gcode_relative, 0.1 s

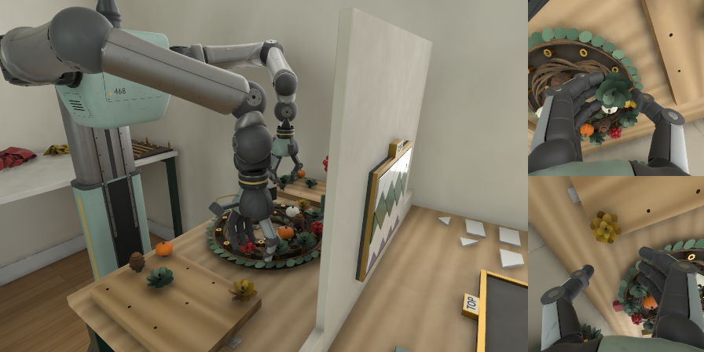R 641 -126 104, 1 0 -100, -94 34 -1, 66, tips 0 -43 145, 23 41 146, 0 41 146, -23 40 146. L 501 275 109, 0 0 -100, 63 78 0, 48, tips 0 30 144, 23 -26 146, 0 -36 147, -23 -27 146. Base. Camera 946 -581 470, -49 80 -34, 85 52 0

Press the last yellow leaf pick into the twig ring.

T1 G91 G1 X0.7 Y-13.6 Z-5.2 A0.0 B0.0 C0.0 S66.1
T2 G91 G1 X0.1 Y-0.1 Z-0.3 A0.0 B0.0 C0.0 S33.4
